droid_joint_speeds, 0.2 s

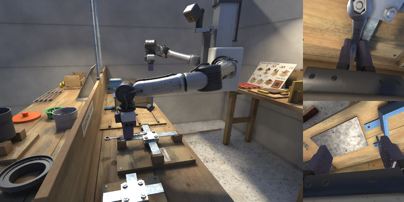R joints 104 29 -86 102 105 -98 75, 482 -82 263, 0 0 -100, 0 100 0, 94. L joints 90 61 -100 59 95 -82 14, 566 597 72, -1 1 -100, -29 96 1, 15. Torso joints 238. Base. Camera 463 1196 394, 1 -96 -29, -100 -1 0

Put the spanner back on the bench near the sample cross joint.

[0.00, -0.02, 0.00, 0.00, 0.00, 0.01, 0.02, 0.00, 0.00, 0.03, 0.01, -0.05, -0.04, -0.02, 0.26, 1.00, 0.000, 0.000, -0.001, 0.00]
